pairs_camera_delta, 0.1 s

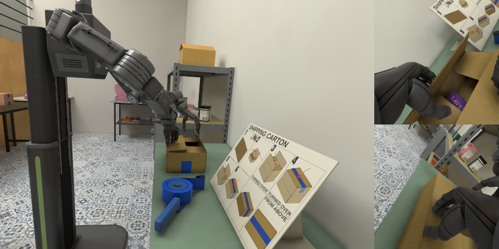R -91 90 988, -2 97 24, 13 -23 96, 32, tips 12 16 104, 17 60 105, 3 62 105, -11 61 102, -23 63 92. L 17 30 1072, -3 100 9, -95 -5 32, 53, tips 13 -8 105, 17 -76 105, 3 -72 105, -10 -71 102, -23 -73 92. Base. Camera 1165, 6 -98 -20

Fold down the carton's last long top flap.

R: position x=-1 y=+6 z=-2 rotation rx=-0.7 ry=+0.1 rz=+0.5 grip=-1 thumb thumb_x=+0 thumb_y=-1 thumb_z=+1 index index_x=+0 index_y=+0 index_z=+0 middle middle_x=+0 middle_y=-3 middle_z=+0 ring ring_x=+1 ring_y=+1 ring_z=+0 little little_x=+0 little_y=+0 little_z=+0 | L: position x=-19 y=+22 z=+2 rotation rx=+0.7 ry=-0.3 rz=+2.9 grip=-4 thumb thumb_x=+0 thumb_y=+0 thumb_z=+0 index index_x=+2 index_y=+8 index_z=+1 middle middle_x=+0 middle_y=+1 middle_z=+0 ring ring_x=+0 ring_y=+0 ring_z=+0 little little_x=+0 little_y=-1 little_z=+0 | base forward=+0 left=+0 turn_left=+0.0
